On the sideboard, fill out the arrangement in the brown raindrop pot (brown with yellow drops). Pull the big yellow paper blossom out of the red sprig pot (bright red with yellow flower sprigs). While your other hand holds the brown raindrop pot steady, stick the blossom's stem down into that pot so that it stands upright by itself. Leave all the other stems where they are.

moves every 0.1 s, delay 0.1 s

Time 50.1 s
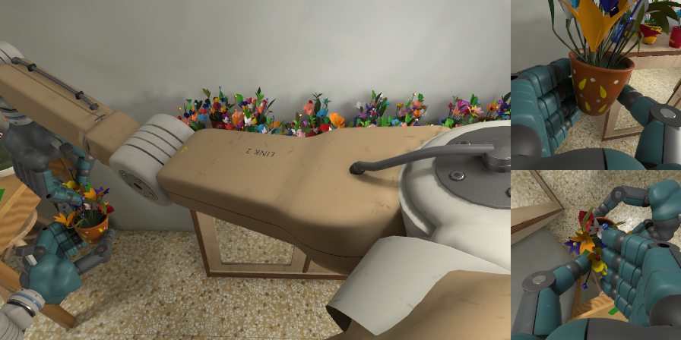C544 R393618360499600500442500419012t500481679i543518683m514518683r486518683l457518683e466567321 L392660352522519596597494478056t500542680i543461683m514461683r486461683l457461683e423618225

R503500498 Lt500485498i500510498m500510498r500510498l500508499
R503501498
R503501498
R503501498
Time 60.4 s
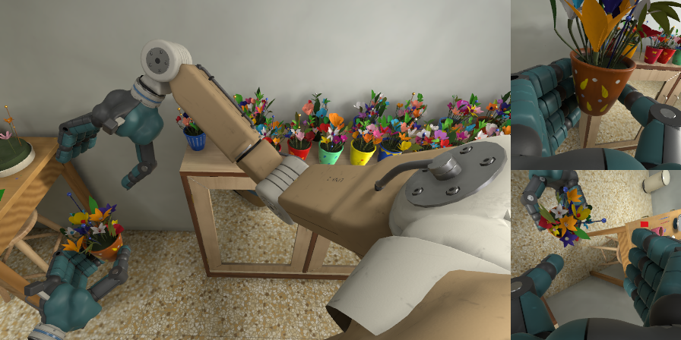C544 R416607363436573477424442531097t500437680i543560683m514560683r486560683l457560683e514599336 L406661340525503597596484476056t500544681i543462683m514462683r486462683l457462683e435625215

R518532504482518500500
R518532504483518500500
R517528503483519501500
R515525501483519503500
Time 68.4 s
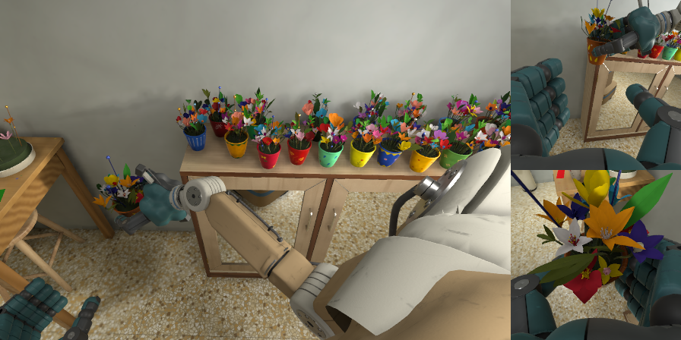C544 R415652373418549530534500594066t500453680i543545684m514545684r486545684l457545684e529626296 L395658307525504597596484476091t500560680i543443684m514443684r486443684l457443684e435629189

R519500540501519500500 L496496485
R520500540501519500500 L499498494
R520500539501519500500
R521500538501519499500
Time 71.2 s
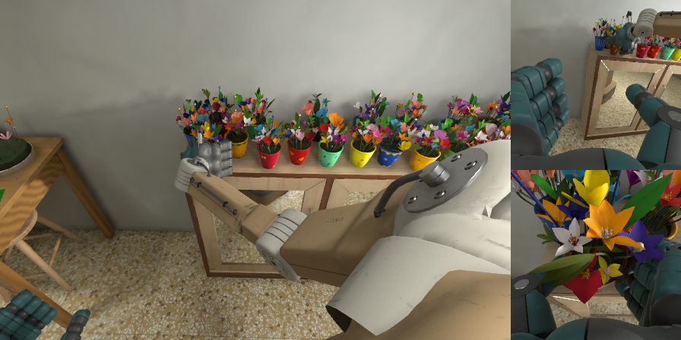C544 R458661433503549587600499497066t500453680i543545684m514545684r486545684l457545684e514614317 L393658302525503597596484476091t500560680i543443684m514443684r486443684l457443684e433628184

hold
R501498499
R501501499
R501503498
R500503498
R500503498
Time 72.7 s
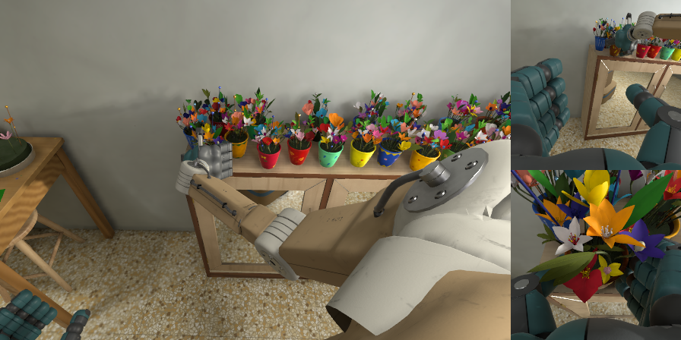C544 R458663434503548588600500497066t500453680i543545684m514545684r486545684l457545684e514614317 L393658302525503597596484476091t500560680i543443684m514443684r486443684l457443684e433628184

Rt500499500i500501500m500501500r500501500l500501500
Rt500499500
Rt500498500i500502500m500502500r500502500l500502500
Rt500498500i500502500m500502500r500502500l500502500
Rt500495500i500504500m500505500r500504500l500504500
Rt500489500i500509500m500511500r500509500l500509500
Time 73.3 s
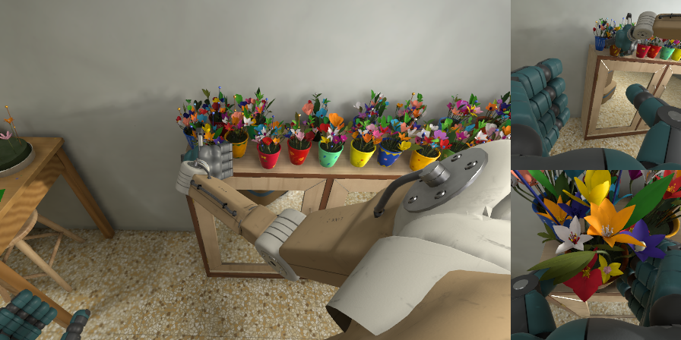C544 R458663433503548588600499497071t500451680i543547684m514547684r486547684l457547684e514614317 L393658302525503597596484476091t500560680i543443684m514443684r486443684l457443684e433628184

Rt500488500i500511500m500515499r500510500l500510500
Rt500491500m500510500
Ri500505500m500505500
Ri500503500m500501500
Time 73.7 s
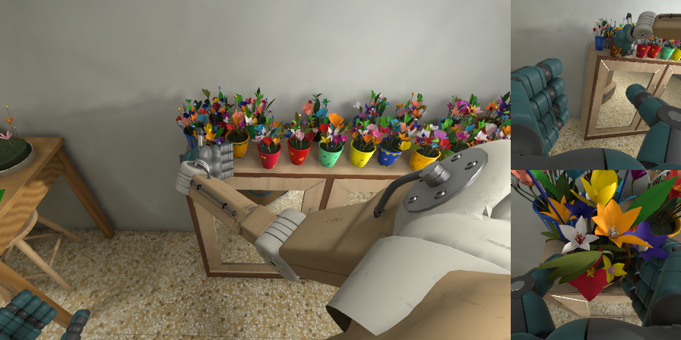C544 R458663433503548588600499497090t500441680i543557684m514557684r486557684l457557684e514614317 L393658302525503597596484476091t500560680i543443684m514443684r486443684l457443684e433628184

hold
R501494493499501500500
R500490485
R499486476i500501500
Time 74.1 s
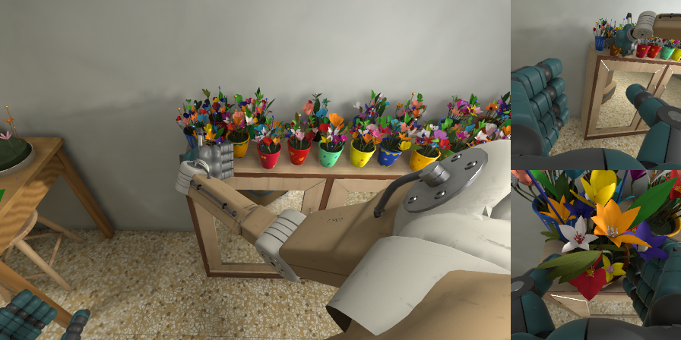C544 R458662432503549587600499497093t500440680i543558684m514558684r486558684l457558684e514615316 L393658302525503597596484476091t500560680i543443684m514443684r486443684l457443684e433628184

R500482470
R499474466
R499467466i500500499
R501462467501499500500i500500499
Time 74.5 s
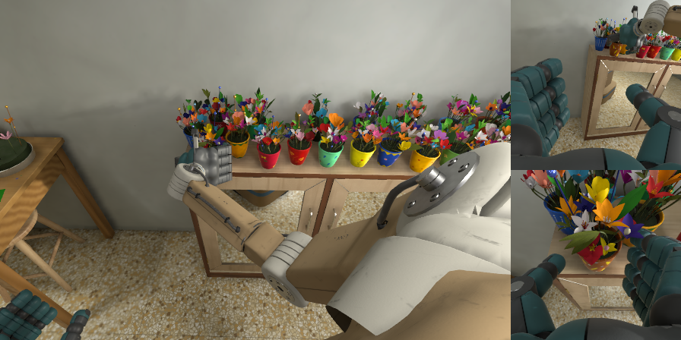C544 R458654421503549587600500497093t500439680i543558684m514558684r486558684l457558684e517621306 L393658302525503597596484476091t500560680i543443684m514443684r486443684l457443684e433628184

R505461468501497500500
R512462471500495500500i500501500
R518464475500493500500
R519470481500492500500
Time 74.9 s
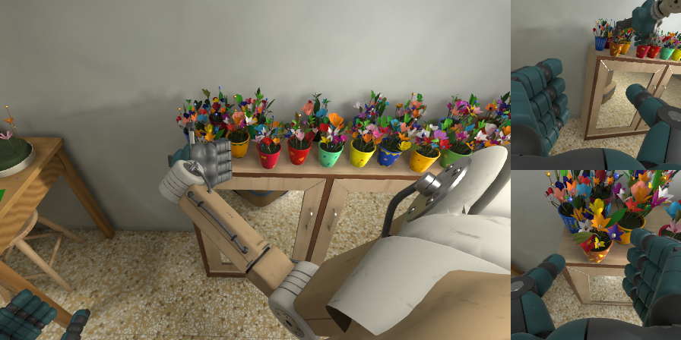C544 R460638407499549587600500501093t500439680i543558684m514558684r486558684l457558684e520625295 L393658302525503597596484476091t500560680i543443684m514443684r486443684l457443684e433628184

R515479486500493500500
R509488493
R503495498
hold
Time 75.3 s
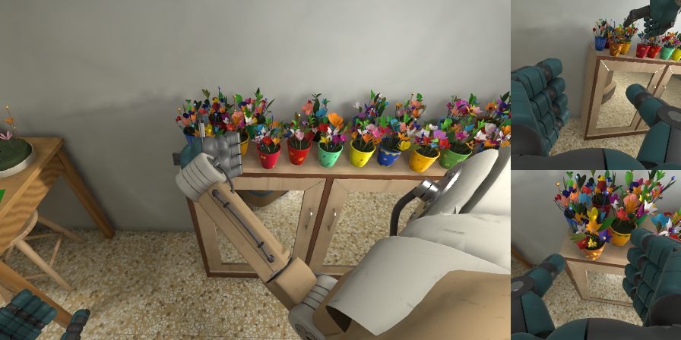C544 R466629401491549587599500510093t500439680i543558684m514558684r486558684l457558684e527628291 L393658303525503597596484476091t500560680i543443684m514443684r486443684l457443684e433628184

hold
hold
hold
R502498499
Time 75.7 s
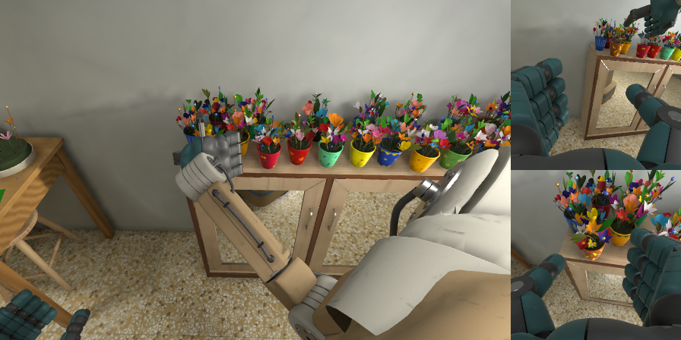C544 R466629401491549587600500510093t500439680i543558684m514558684r486558684l457558684e527628290 L393658302525503597596484476091t500560680i543443684m514443684r486443684l457443684e433628184

hold
hold
hold
hold
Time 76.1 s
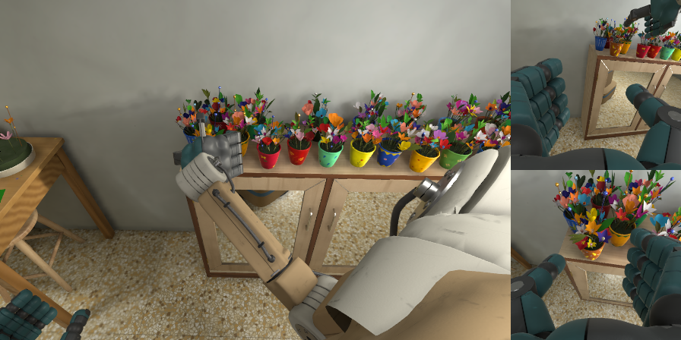C544 R466629401492549587600500510093t500439680i543558684m514558684r486558684l457558684e527628290 L393658302525503597596484476091t500560680i543443684m514443684r486443684l457443684e433628184

hold
hold
hold
hold
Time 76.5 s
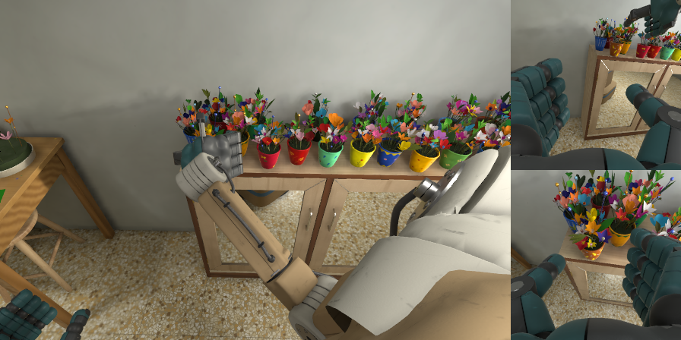C544 R466629401492549587600500510093t500439680i543558684m514558684r486558684l457558684e527628290 L393658303525503597596484476091t500560680i543443684m514443684r486443684l457443684e433628184

done
